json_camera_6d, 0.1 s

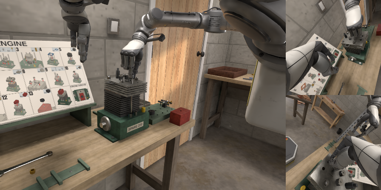R -45 -79 756, -10 97 22, -47 15 -87, 0, tips 17 39 134, 18 58 136, 7 48 68, -11 46 60. L -190 -122 600, -6 95 29, 19 30 -93, 14, tips 15 -31 134, 16 -74 136, 7 -47 80, -11 -43 71. Base. Camera 422, 6 -95 -29
{"right": {"position": [-0.045, -0.079, 0.756], "rotation": [0.875, 0.191, -0.445, -0.475, 0.154, -0.867], "gripper": 0.000, "thumb": [0.017, 0.039, 0.134], "index": [0.018, 0.058, 0.136], "middle": [0.007, 0.048, 0.068], "ring": [-0.011, 0.046, 0.060]}, "left": {"position": [-0.190, -0.122, 0.600], "rotation": [0.979, -0.001, 0.204, 0.194, 0.300, -0.934], "gripper": 0.014, "thumb": [0.015, -0.031, 0.134], "index": [0.016, -0.074, 0.136], "middle": [0.007, -0.047, 0.080], "ring": [-0.011, -0.043, 0.071]}, "base": [0.000, 0.000, 0.000]}

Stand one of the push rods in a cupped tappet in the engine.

{"right": {"position": [-0.045, -0.077, 0.757], "rotation": [0.875, 0.192, -0.445, -0.475, 0.153, -0.867], "gripper": 0.000, "thumb": [0.017, 0.050, 0.131], "index": [0.020, 0.045, 0.131], "middle": [0.007, 0.048, 0.068], "ring": [-0.011, 0.046, 0.060]}, "left": {"position": [-0.190, -0.123, 0.600], "rotation": [0.979, 0.000, 0.204, 0.194, 0.300, -0.934], "gripper": 0.014, "thumb": [0.015, -0.031, 0.134], "index": [0.017, -0.074, 0.136], "middle": [0.007, -0.047, 0.080], "ring": [-0.011, -0.043, 0.071]}, "base": [0.000, 0.000, 0.000]}
